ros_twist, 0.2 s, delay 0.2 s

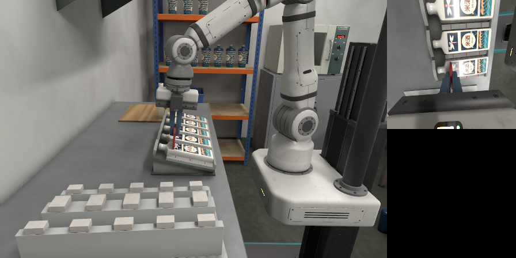R 451 123 119, 7 0 -100, -100 -2 -7, 4. Base. Camera 405 809 383, -1 -94 -35, -100 0 2

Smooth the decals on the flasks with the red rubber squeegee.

twist: {linear: {x: -0.042, y: 0.001, z: -0.008}, angular: {x: -0.01, y: 0.01, z: 0.00}}
gripper: {position: 0.000}
cmd_vel: {linear: {x: 0.000, y: 0.000}, angular: {z: 0.00}}
